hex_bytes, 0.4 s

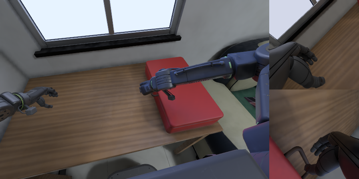R 83 502 394, 27 70 67, -87 47 -14, 30, tips 12 18 105, 18 61 105, 3 61 105, -10 61 102, -23 63 92. L -366 449 287, 10 98 17, -5 18 -98, 39, tips 12 -13 105, 18 -65 105, 3 -65 106, -11 -65 102, -23 -67 92. Base. Head -12 52. Camera 622, 0 79 62, 100 0 0

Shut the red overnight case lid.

7F27346587B792FA9A7C28017D08008008388008008378018008358007FC838801800800800800800800830800800800800800800800800800800800800800800800800800800800800
